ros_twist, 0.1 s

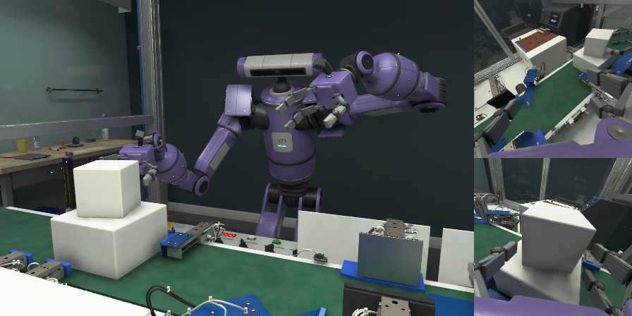R 789 -244 1079, 92 28 -29, 29 -96 0, 128. L 671 222 1239, 71 -41 -57, -50 -87 0, 128. Camera 1497 409 1299, -90 -39 -17, -40 92 -1

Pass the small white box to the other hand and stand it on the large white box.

right_twist: {linear: {x: -0.199, y: -0.060, z: 0.066}, angular: {x: 0.00, y: 0.00, z: 0.00}}
right_gripper: {position: 0.128}
left_twist: {linear: {x: 0.000, y: 0.000, z: 0.000}, angular: {x: 0.00, y: 0.00, z: 0.00}}
left_gripper: {position: 0.128}
